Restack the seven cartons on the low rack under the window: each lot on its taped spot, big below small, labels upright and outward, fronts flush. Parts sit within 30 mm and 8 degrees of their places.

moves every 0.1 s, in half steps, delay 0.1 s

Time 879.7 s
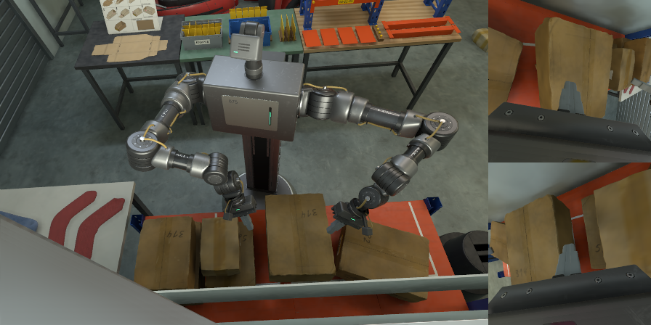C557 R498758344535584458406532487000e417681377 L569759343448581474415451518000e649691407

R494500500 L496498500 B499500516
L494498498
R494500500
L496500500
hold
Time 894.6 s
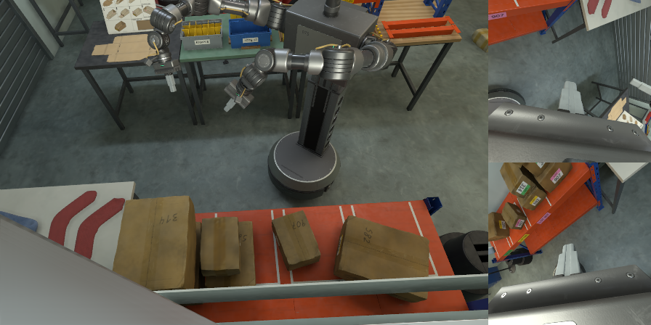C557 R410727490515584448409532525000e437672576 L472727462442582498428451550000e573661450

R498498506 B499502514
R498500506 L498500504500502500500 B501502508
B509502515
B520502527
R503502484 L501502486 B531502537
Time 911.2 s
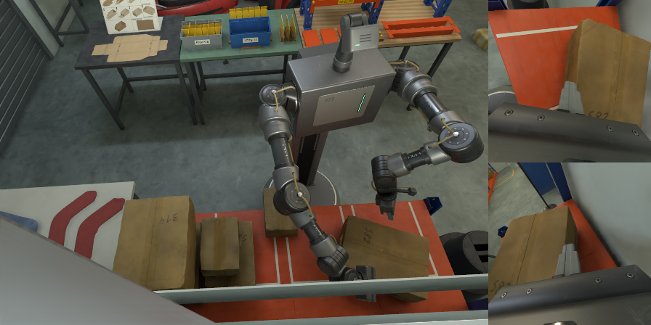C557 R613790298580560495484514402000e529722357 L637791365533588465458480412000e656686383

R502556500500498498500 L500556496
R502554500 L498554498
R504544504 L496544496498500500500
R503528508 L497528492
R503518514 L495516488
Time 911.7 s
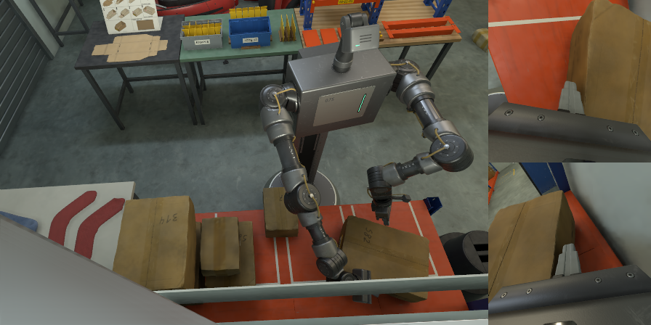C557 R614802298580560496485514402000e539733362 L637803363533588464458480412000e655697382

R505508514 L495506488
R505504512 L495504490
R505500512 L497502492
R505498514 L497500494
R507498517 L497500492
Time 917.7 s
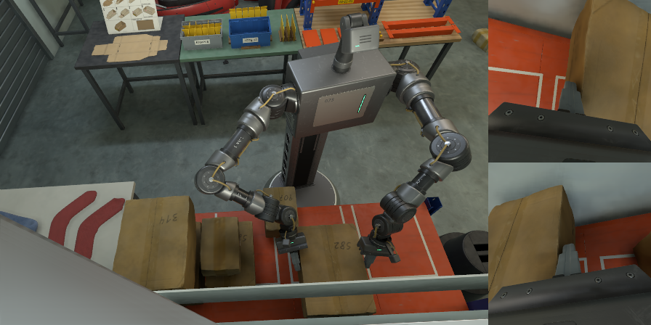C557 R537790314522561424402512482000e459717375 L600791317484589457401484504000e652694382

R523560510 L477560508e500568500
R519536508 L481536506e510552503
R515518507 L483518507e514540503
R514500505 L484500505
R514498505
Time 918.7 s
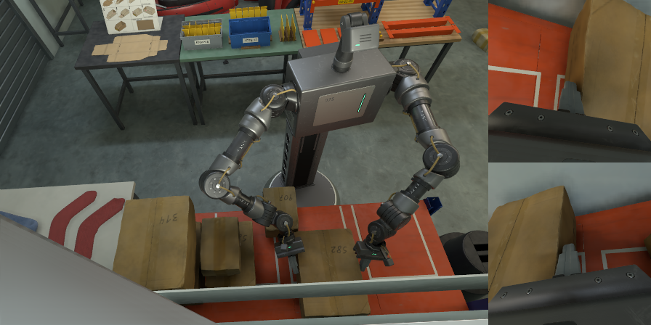C557 R537804314525560424403513479000e462727376 L601805317481588456402482505000e653709382

R486488503 L514484505
R484466501 L516466505
R492444497502498500500 L511446509500498500500
R499420492506492500500 L516430521500496500500
R503404488508486501500 L523424540500494500500
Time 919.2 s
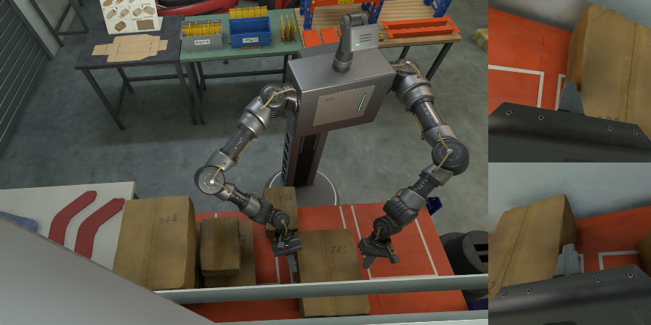C557 R534794314528561426404515476000e456720378 L604795320480587456402480505000e660702383

R503394484512478503500 L535426561500490500500
R503392484516474503500e484410499 L542428574500488500500
R499392482518472503500 L548432580502488500500e562432525
R499396482518472503500 L548434580502488500500e558432529
R500394480518470503500 L548434580502486500500e552434530
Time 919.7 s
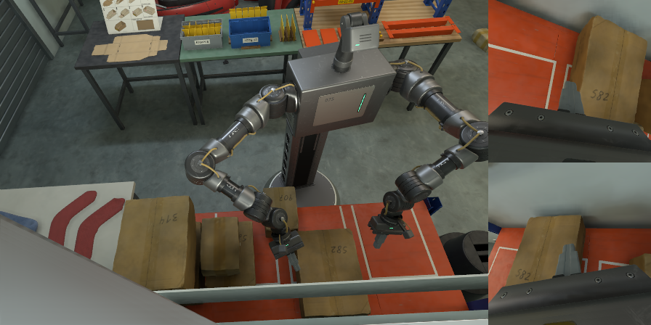C557 R535770310539569439410516460000e453704378 L613779335484587454402480497000e672689387

R501396482518472503500 L546436580500486500500e546436532
R501400482516474503500 L544438576500488500500
R501412484516476503500 L541446568502490500500
R501432488512482503500 L532456551502492500500
R501450492508486501500 L521470536502494500500
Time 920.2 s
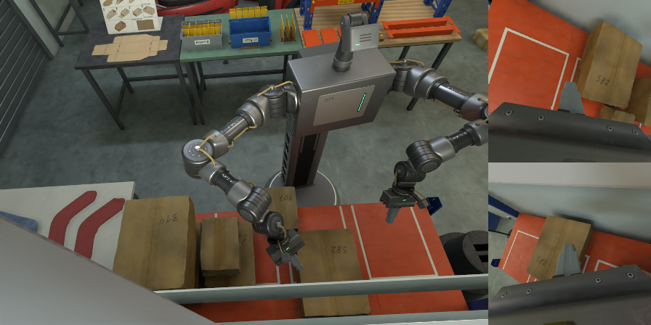C557 R534746306549577459420521443000e455689377 L623764353488587453403479487000e684674394

R500476496 L510486519
R498492496502498500500
hold
hold
L502500500
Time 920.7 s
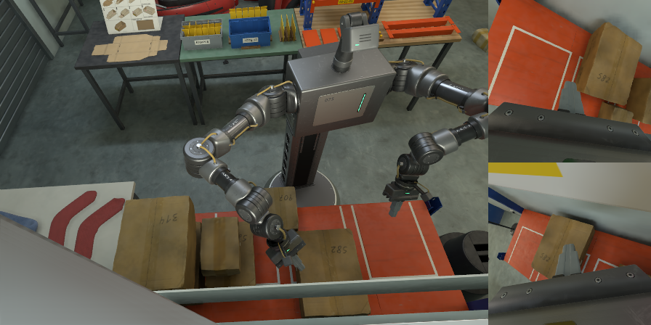C557 R534742305550578463423522441000e457685376 L625761356489587453403479485000e686670397

hold
hold
B495500493
B486500481
R498498504 L498498502 B476501465
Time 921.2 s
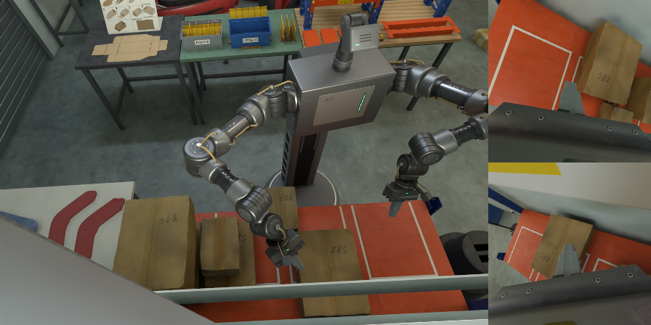C557 R531743307549578463421522442000e455685381 L623762356487588454403479487000e684670397

R491494511 B467501451
L491492509 B459502440
B452503432
R498496504 L498498504 B448504425
B445504423
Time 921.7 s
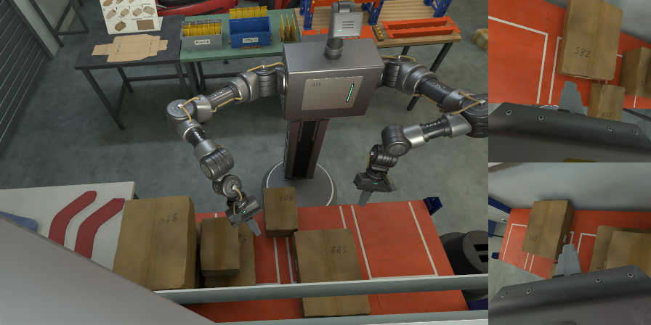C557 R491742344540578452411522461000e433685432 L592761372478588457402480509000e661670397

B445504424
B446504426
B449503429
B455503437
R504500498 B463502447
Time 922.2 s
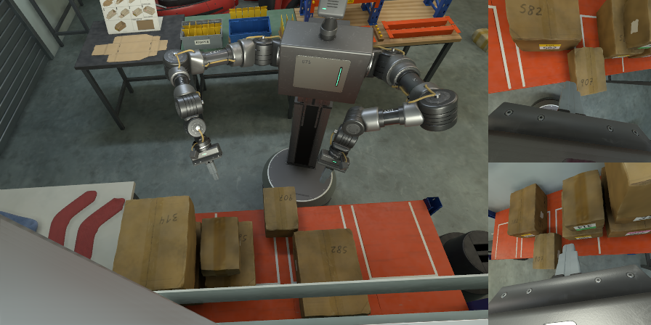C557 R459742393528578444404522483000e424685486 L563761396468587463407480531000e638670403

R504502494 L502502494500500500500 B471501459
L503504492 B480501474
R505502490 L505502492 B490501487
B498500491
R503504490 L502502494 B501500488
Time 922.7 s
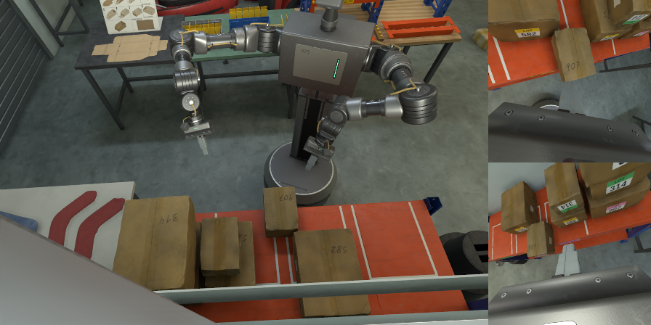C557 R449741418521578441403522494000e424685519 L553761409465587467411480542000e626670409

B501500476
R496500504 B500500465
L495498508 B500500455
B500500447
R500500502 B500500439
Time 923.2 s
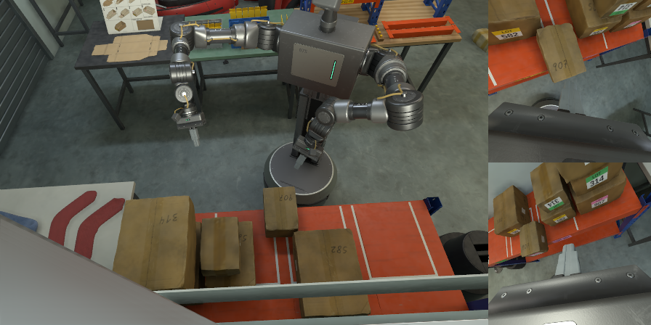C557 R434742435514578439403522507000e423685539 L536761414461587472417480553000e609670404

R500502498 L500500498 B500500432
R500502500 B500500427
B500500421
R500498506 B500500418
L500498504 B500500416
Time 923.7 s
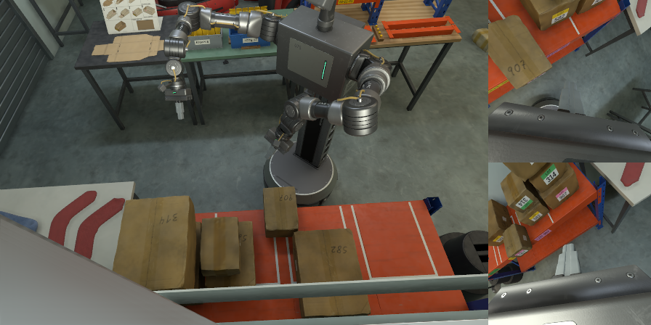C557 R412742478497578438408522532000e429685581 L505761429455588483434480573000e572670401

R500498502 B500500415
B500500417
B500500418
B500500421
B500500425
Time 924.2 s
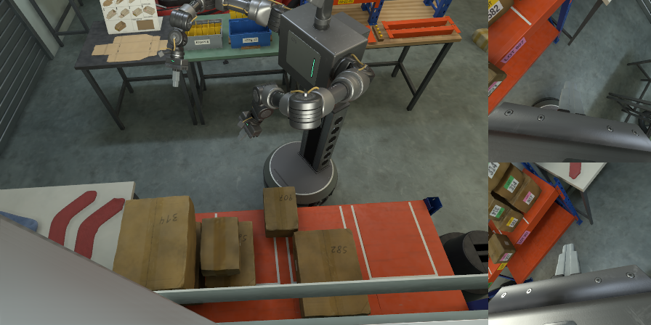C557 R402742525481578441420522555000e444685617 L479761454452588496456480587000e540670408

B500500432
R502500498 B500500440
R502498494 B500500448
B500500456
R500498496 L500500496 B500500466
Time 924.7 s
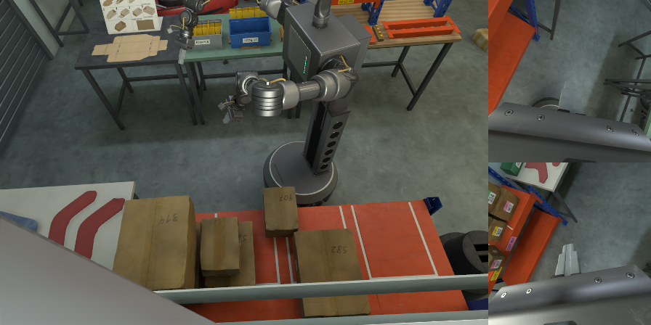C557 R404742565468578446434522572000e466685647 L462761479452588507477480595000e510670421

R500500498 L500500496 B500500477
R500500496 B500500488
R500500494 L502500496 B502500498
B508500510
R498500496 B518501522
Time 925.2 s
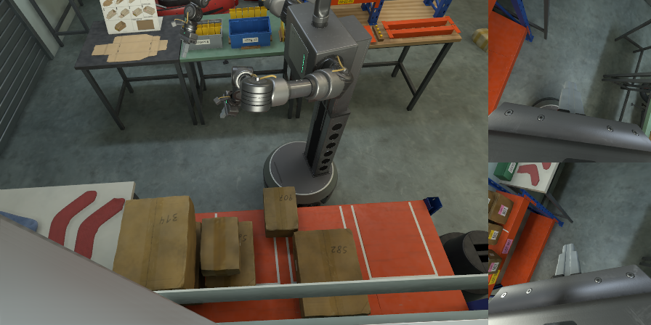C557 R405741573465578448438522575000e472685653 L459761485452587509481480596000e502670425

L496502496 B528501533
R491506491 B537502542
L493506493 B545502550
R497502494 B552503560
R500498496 L502500496500498500500 B558504567
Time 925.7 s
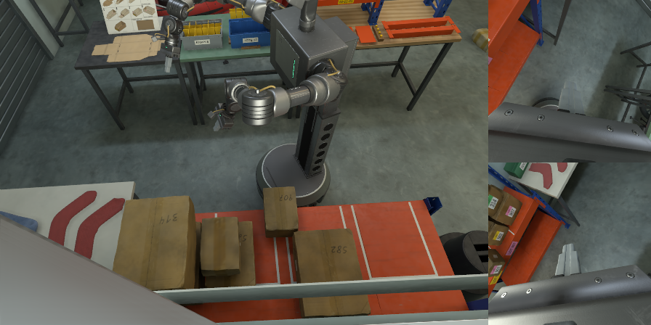C557 R382742538474578443426522564000e436685627 L450761459452587501466480592000e502670407

R500498494 L502500494 B563505575
B567505577
B571505581
B570505581
B571506584
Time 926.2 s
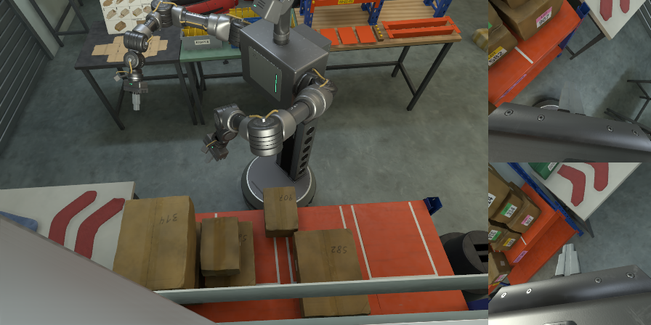C557 R360742476489578438413522543000e394685583 L446761417453588488443480580000e508670384

R504498498 B568506581
B565505576
B561505570
B556504564
R502498504 B548503555
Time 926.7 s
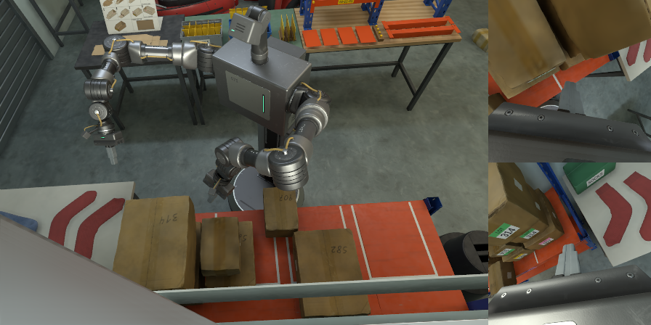C557 R355742403507578438404522517000e357685515 L454761371458588476423480561000e523670356

B541503546
L501496506 B533502538
R501496506 B523502525
L500498506 B513501512
R497496512 L497496510
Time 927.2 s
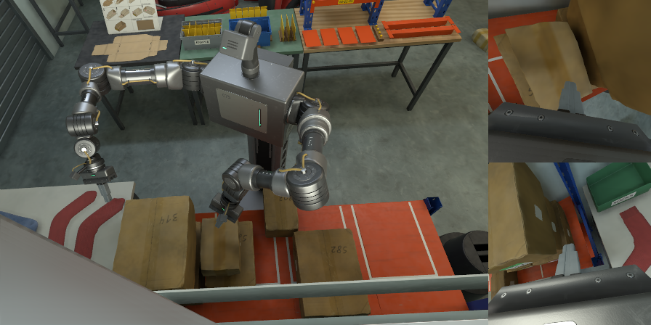C557 R360742366516578440402522503000e345685472 L462762348462588470415480549000e534670343

hold
R499496508
hold
hold
hold
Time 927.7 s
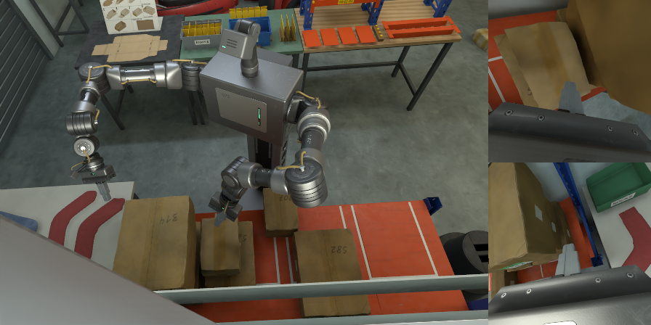C557 R359742368515578439403522503000e344685472 L462761349462587470415480549000e533670342

L500500500500502500500
hold
hold
hold
hold
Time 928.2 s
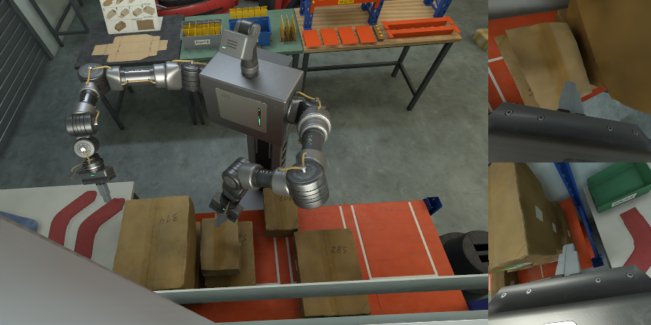C557 R359742367516578439403522503000e344685471 L462761349462587470416480550000e534670342

R505496484502498500500 L497490492500496500500 B500500500
R512490471504494498500 L489476487500490500500
R522482450506490497500 L480458478500482500500
R528478432508486495500 L474446470500476500500
R535472415508482495500 L467432461500472500500
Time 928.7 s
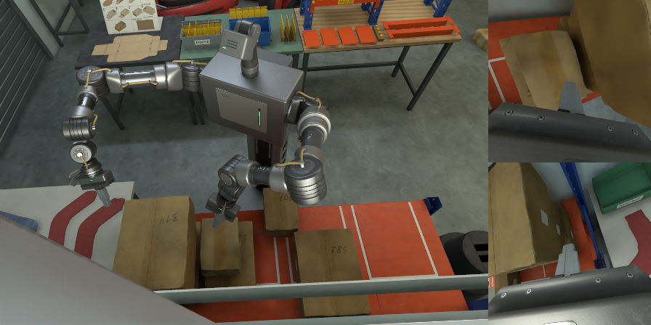C557 R363739358521580444403524498000e348682459 L459754345465587466411480541000e531665344

R538470407510480495500 L466426455500468500500
R540468403510480495500 L464422455500466500500
R538468403510480495500 L465422457500466500500e461454537
R536470409510482495500 L467426461500470500500e463458537
R531474420508484495500e631482372 L471436465500474500500
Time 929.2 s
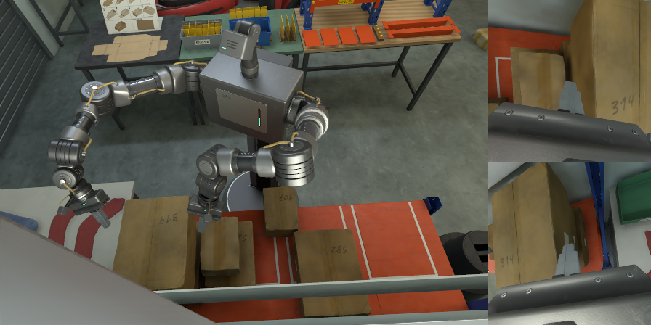C557 R371732337533583455406529485000e362676434 L451737335475588459404480517000e525656351

R525476438506488497500e610496403 L478450472500478500500
R516480457504492500500e584508435 L486466481500484500500
R508488481502496500500e545512466 L493482491
hold
R498500500
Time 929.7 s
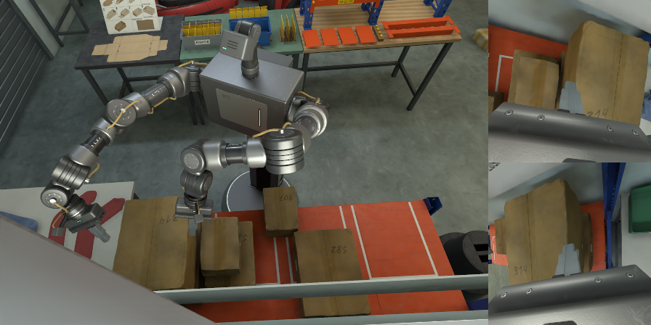C557 R376728325538584462408532478000e387675412 L446728330481588456402480503000e518651357

hold
L500500500
R502508500 L500508498
R502522500 L500522500
R500540500 L498540500
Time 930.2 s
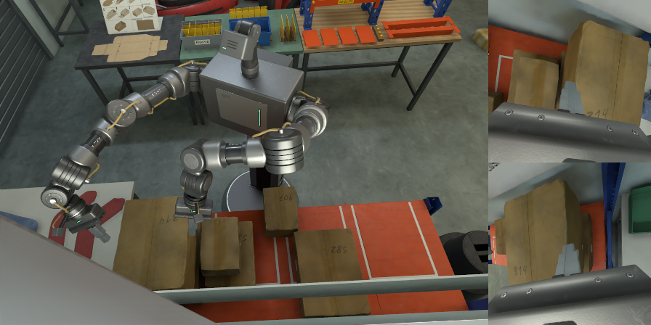C557 R376729325538584462408532479000e387675412 L446729330480588456402480504000e518651357

R498554500 L496552500
R500558500 L496558500
R506556500 L494556500
R512542501498502500500 L490544499498500502500
R518526501 L486524499
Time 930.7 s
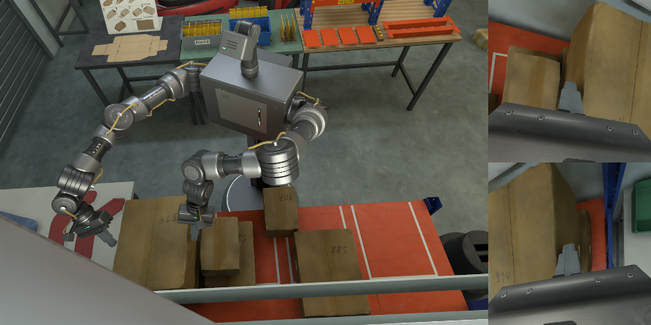C557 R377742325538584462408532479000e383681412 L445742330481588456402480504000e515658353

R520508502 L484508501
R518500501 L486500503
R518498501 L490500501
R524500500 L486500503
R528496500 L482496503
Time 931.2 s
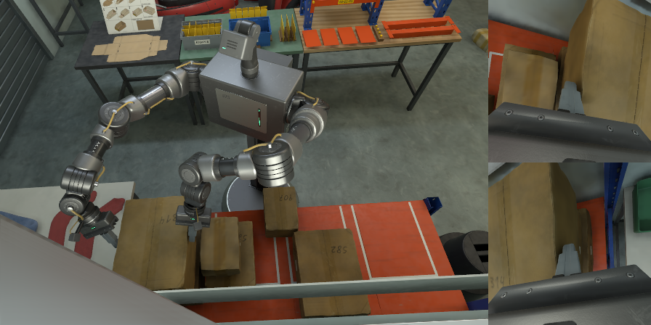C557 R379744325536584460407531480000e380682415 L443744330481587455402481503000e512661354

R530492500 L482492503
R530478498 L480478502
R530456498 L480456500
R528438500 L480438502
R532436505 L481434508e509464515
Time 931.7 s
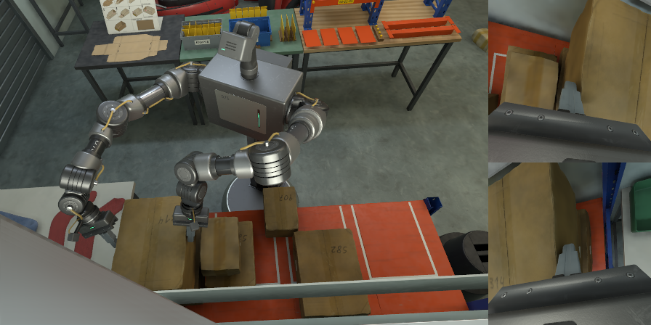C557 R378741325535585461406529481000e380679415 L442740328484588456401484503000e511659355

R532450507 L483448513
R530468504 L481464508
R528484500
hold
hold
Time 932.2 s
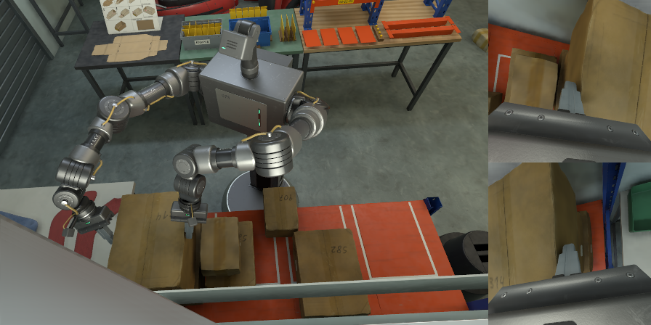C557 R379734325534585460406529481000e382675415 L442734329484589456401484503000e511655357

L483484509
R537486509 L489482511497506510500
R543486516499498492500 L497484514497508510500
R552488524499502492500 L505484514499510510500
R559488533499506492500e448504542 L513486517499512510500
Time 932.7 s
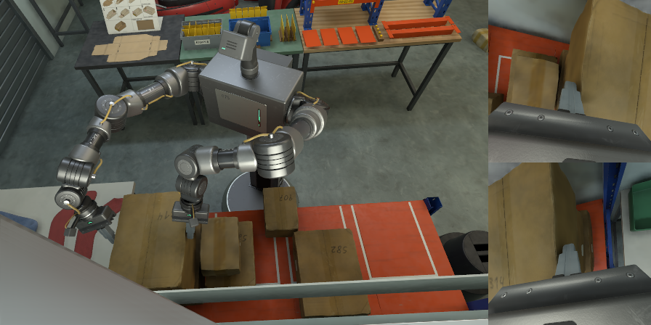C557 R380735327534585460406529483000e380675417 L444734329484589456401484504000e513654357

R571486542499508494500 L522484520499516512500
R578484551499510494500 L530484523497520512500
R588482557497512492500 L538484525497522512500
R593482564497514492500 L542484526499524510500
R599482568497516492500 L546484528499524510500
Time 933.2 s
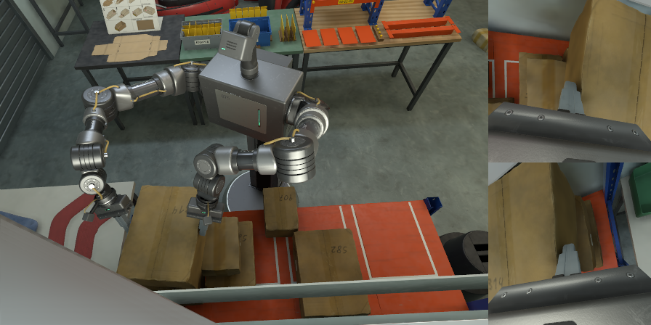C557 R393735339527585456404529497000e364677432 L457734333477589460403484519000e529652351

R603484569497518492500 L546484530499526510500
R599486566497516492500 L544486530499526510500e583496489
R593486560497514492500 L538486527501524510500
R579486545497510492500 L524484524501518510500
R562488529497506492500 L510484521501514510500
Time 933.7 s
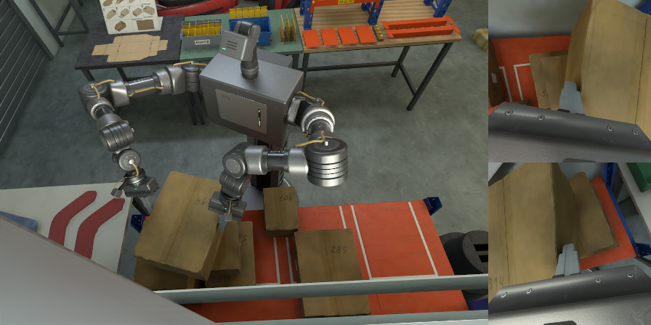C557 R410734354519585451405528514000e360676437 L471734337471589464408484535000e547652348

R543488514
L483486513
hold
hold
hold
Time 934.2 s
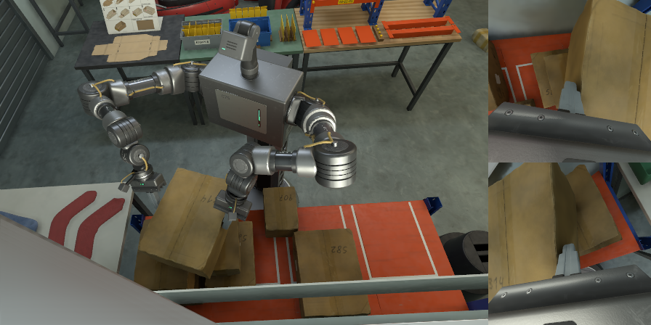C557 R412735356518586451406529516000e360676437 L473734337470589465409484538000e550652348

R528486498
B499500502
B497500505
B495500508
B493500510
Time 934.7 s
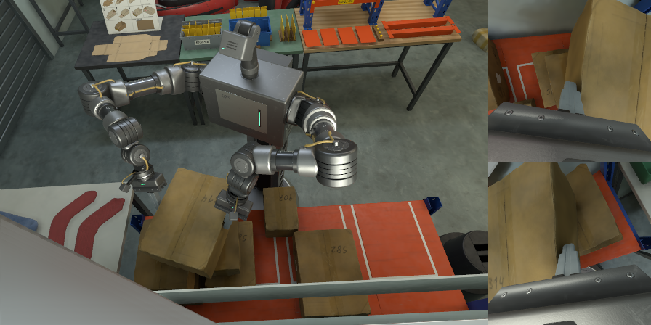C557 R413735356518586452405529515000e361676437 L474735338470589465408484537000e550652349

B492500512
B491500514
B490500516
B489500517
B489500517
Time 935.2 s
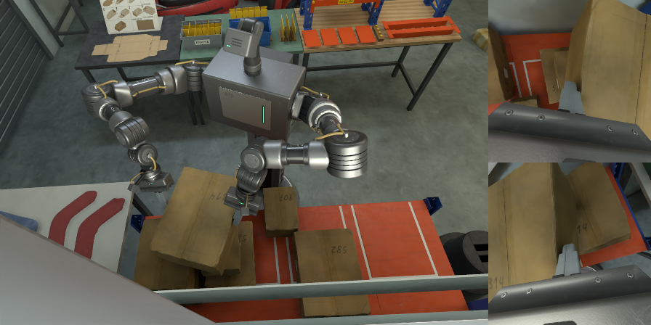C557 R421735357521586453405529510000e365676434 L484734341472589464407484532000e559652357

B490500516
B490500515
B490500514
B491500513
B493500511
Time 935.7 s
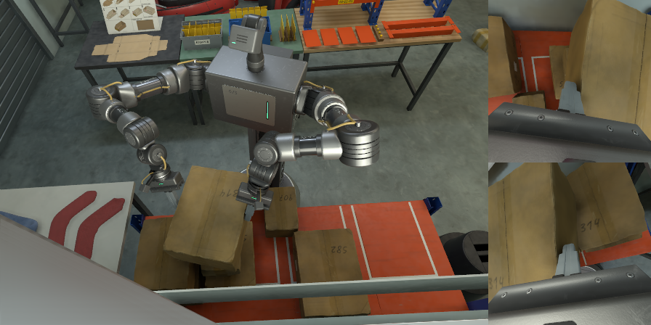C557 R429735357523586454404529506000e369676432 L492734345474589462405484528000e566652363

B494500509
B495500506
B497500504
hold
B499500501
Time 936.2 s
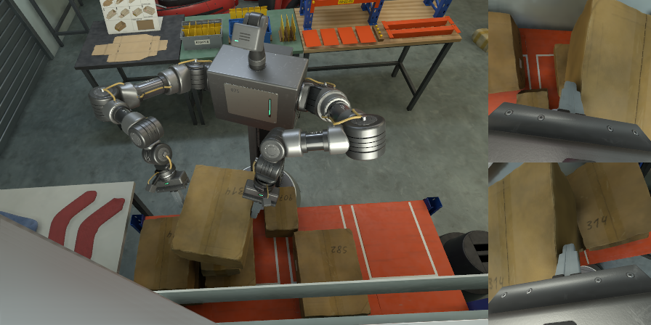C557 R434734357524586454404529503000e372676430 L497734347475589462405484525000e571652368

B497500503
B495500506
B494500509
B493500512
B492500514
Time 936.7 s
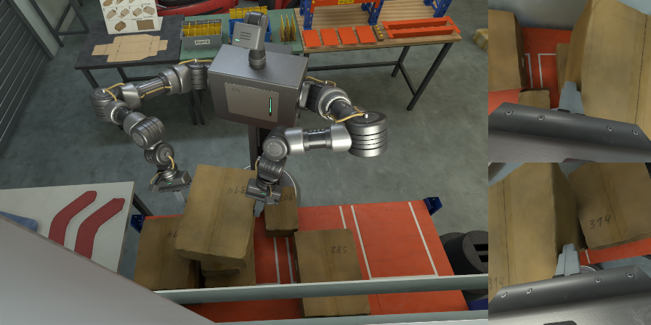C557 R437735358525586455404529501000e373676430 L500734348476589461404484523000e573652370

B490500515
B489500515
B489500516
B490500516
B490500516
